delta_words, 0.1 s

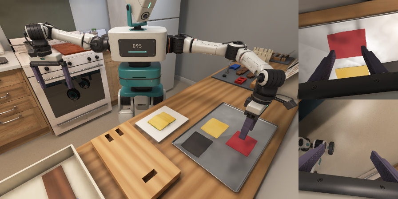R -481 368 698, 0 100 0, -100 0 2, 128. L 423 492 487, 0 100 0, -75 0 -66, 71. Base. Camera 565, -1 55 84, 100 1 0

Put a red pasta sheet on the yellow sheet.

R right 0 L down 8 tipaway 0 B500500500
